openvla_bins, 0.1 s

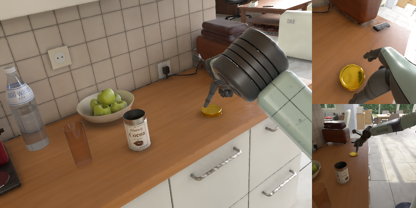R 226 -22 1104, -18 72 67, 66 -42 63, 96, tips 15 -12 123, 24 105 124, 6 106 125, -10 40 66, -21 39 59. Camera 1434, -13 -88 -45

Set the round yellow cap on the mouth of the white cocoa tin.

128 134 135 128 128 128 255 128 128 128 128 128 128 128 128 128 128 128 128 128 128 128
